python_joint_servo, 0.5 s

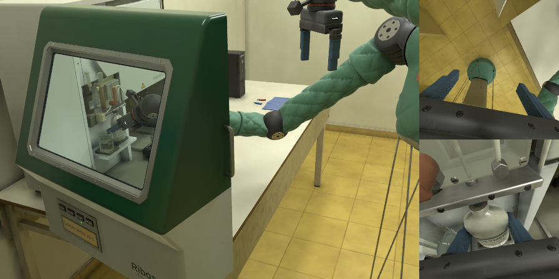R joints 37 32 -8 78 -8 -68 46, 987 -674 284, 61 -61 -51, -71 -70 0, 61. L joints 111 30 -82 121 -65 96 -87, 543 -20 626, 0 0 -100, 0 -100 0, 110. Torso joints 802. Camera 1130 858 879, -29 -87 -41, -94 34 -4
right.servo_j([0.640, 0.562, -0.145, 1.354, -0.148, -1.180, 0.802])
right.gripper.move(0.061)
left.servo_j([1.939, 0.520, -1.432, 2.103, -1.138, 1.676, -1.512])
left.gripper.move(0.110)
torso.move(0.802)

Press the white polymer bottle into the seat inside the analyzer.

right.servo_j([0.654, 0.558, -0.147, 1.310, -0.151, -1.148, 0.802])
right.gripper.move(0.051)
